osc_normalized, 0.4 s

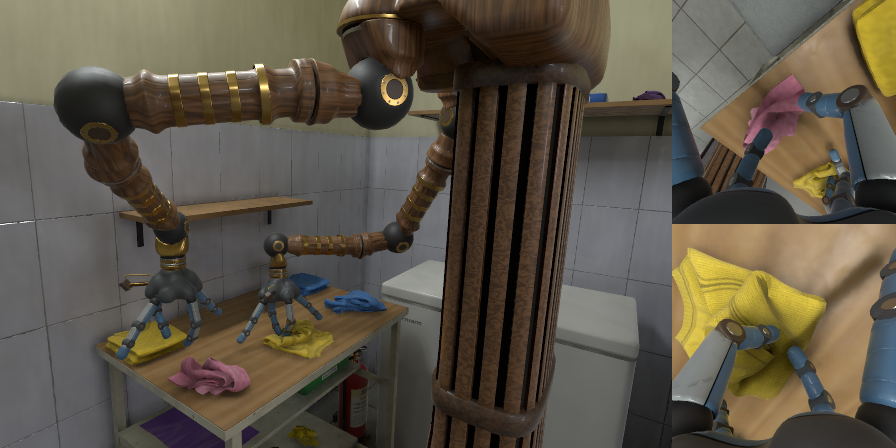R 532 15 26, -13 5 -99, 94 -30 -14, 22, tips 0 -21 179, 140 0 163, 0 21 179, -146 0 158. L 577 354 128, 0 0 -100, 99 12 0, 55, tips 0 37 179, 146 0 157, 0 -37 179, -143 0 161. Base. Camera -284 890 592, 57 -81 -17, -82 -58 3

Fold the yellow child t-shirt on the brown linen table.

[-0.014, 0.001, 0.010, -0.001, 0.030, 0.028, 0.65, 0.000, -0.049, -0.006, 0.000, 0.000, 0.000, 0.005, 0.050, -0.004, 0.000, 0.000, 0.000, 0.000, 0.000, 0.000, 0.000, 0.000, 0.000, 0.44, 0.000, 0.000, 0.000, 0.000, 0.000, 0.000, 0.000, 0.000, 0.000, 0.000, 0.000, 0.000, 0.000, 0.000, 0.000]
